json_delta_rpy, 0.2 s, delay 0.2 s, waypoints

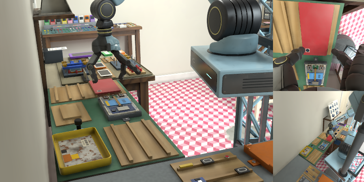R 497 -242 70, -1 0 -100, -97 -25 1, 89, tips 0 -57 176, 30 125 157, 0 55 178, -30 125 157. Base. Camera 428 1025 442, -4 -94 -33, -100 5 -4

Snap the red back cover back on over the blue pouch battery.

{"arm": {"position": {"x": 19.8, "y": -43.1, "z": -2.0}, "rotation": {"roll": -0.5, "pitch": 0.4, "yaw": -0.2}, "thumb": {"thumb_x": 0.0, "thumb_y": 0.7, "thumb_z": -0.3}, "index": {"index_x": 0.0, "index_y": 0.0, "index_z": 0.1}, "middle": {"middle_x": 0.0, "middle_y": 0.1, "middle_z": -0.1}, "ring": {"ring_x": 0.0, "ring_y": 0.1, "ring_z": 0.3}}, "base": {"forward": 0.6, "left": 0.0, "turn_left": 0.0}}
